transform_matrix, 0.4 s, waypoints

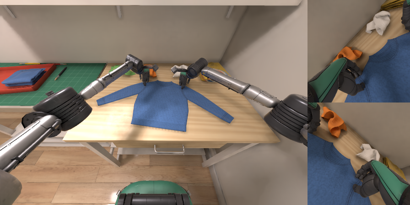R 696 -185 16, 1 -1 -100, 100 1 1, 19, tips 15 28 125, 21 62 125, 4 63 125, -12 62 122, -28 64 109. L 731 53 16, 0 0 -100, -97 25 0, 22, tips 14 -25 125, 21 -62 126, 4 -63 125, -12 -62 122, -28 -64 109. Base. Head 0 38. Camera 166 0 453, 66 0 -75, 0 -100 0
right matrix: -0.008 1.000 0.006 0.696 1.000 0.008 -0.006 -0.185 -0.006 0.006 -1.000 0.016; gripper: 0.019; thumb: 0.015 0.028 0.125; index: 0.021 0.062 0.125; middle: 0.004 0.063 0.125; ring: -0.012 0.062 0.122; little: -0.028 0.064 0.109
left matrix: -0.250 -0.968 -0.001 0.731 -0.968 0.250 -0.003 0.053 0.004 0.000 -1.000 0.016; gripper: 0.022; thumb: 0.014 -0.025 0.125; index: 0.021 -0.062 0.126; middle: 0.004 -0.063 0.125; ring: -0.012 -0.062 0.122; little: -0.028 -0.064 0.109
base: 0.000 0.000 0.000
head: 0.001 0.662

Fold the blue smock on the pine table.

right matrix: 0.000 1.000 -0.001 0.697 1.000 0.000 0.000 -0.185 0.000 -0.001 -1.000 0.012; gripper: 0.005; thumb: 0.015 0.035 0.124; index: 0.021 0.054 0.126; middle: 0.004 0.054 0.125; ring: -0.012 0.054 0.122; little: -0.027 0.055 0.109
left matrix: -0.247 -0.969 -0.003 0.733 -0.969 0.247 0.002 0.054 -0.001 0.003 -1.000 0.011; gripper: 0.005; thumb: 0.015 -0.035 0.124; index: 0.021 -0.052 0.125; middle: 0.004 -0.055 0.125; ring: -0.012 -0.054 0.122; little: -0.027 -0.056 0.109
base: -0.001 0.001 0.000
